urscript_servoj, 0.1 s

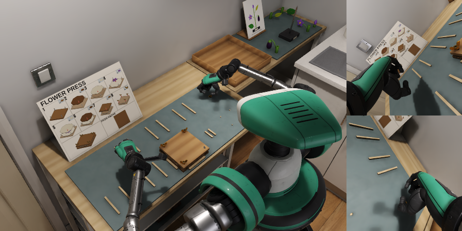R joints 57 59 -45 86 78 -60 -13, 590 -320 64, 0 0 -100, 87 49 1, 15, tips 17 26 107, 17 67 108, 6 43 74, -10 40 66, -22 39 60. L joints 50 80 -53 127 36 -39 43, 524 242 116, 40 -1 -92, -86 35 -38, 14, tips 17 -27 107, 17 -68 108, 6 -43 74, -10 -40 66, -21 -39 60. Torso joints 254. Base. Camera -199 653 1173, 52 -48 -71, -68 -73 0
servoj([0.9869, 1.0236, -0.7934, 1.4970, 1.3553, -1.0544, -0.2256]) # right
rq_move(216) # right
set_thumb([0.017, 0.026, 0.107]) # right
set_index([0.017, 0.067, 0.108]) # right
set_middle([0.006, 0.043, 0.074]) # right
set_ring([-0.010, 0.040, 0.066]) # right
set_little([-0.022, 0.039, 0.060]) # right
servoj([0.8734, 1.3901, -0.9286, 2.2080, 0.6264, -0.6861, 0.7501]) # left
rq_move(217) # left
set_thumb([0.017, -0.027, 0.107]) # left
set_index([0.017, -0.068, 0.108]) # left
set_middle([0.006, -0.043, 0.074]) # left
set_ring([-0.010, -0.040, 0.066]) # left
set_little([-0.021, -0.039, 0.060]) # left
set_torso([0.254])
set_base([0.000, 0.000, 0.0000])

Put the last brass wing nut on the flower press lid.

servoj([0.9846, 0.9928, -0.7759, 1.3470, 1.4314, -1.0489, -0.4310]) # right
rq_move(217) # right
set_little([-0.021, 0.039, 0.059]) # right
servoj([0.8666, 1.3916, -0.9206, 2.1971, 0.5955, -0.6856, 0.7854]) # left
rq_move(218) # left
set_thumb([0.017, -0.026, 0.107]) # left
set_index([0.017, -0.067, 0.108]) # left
set_little([-0.021, -0.039, 0.059]) # left
set_base([0.000, 0.000, 0.0002])
